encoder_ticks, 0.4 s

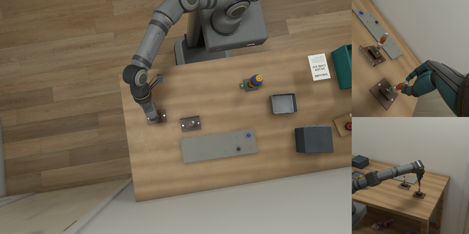R joints 84 56 62 60 -20 60 -49, 456 -395 134, 0 0 -100, 99 12 0, 9, tips 12 24 105, 15 54 106, 6 38 58. Torso joints 525. Base. Camera 579 -324 1011, -11 2 -99, 16 99 0
3009,2689,2753,2728,1816,2733,1486,9,12,24,105,15,54,106,6,38,58,525,0,0,2048

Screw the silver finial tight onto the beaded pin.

3009,2689,2753,2728,1816,2733,1486,0,5,34,105,22,44,105,6,38,58,525,0,0,2048
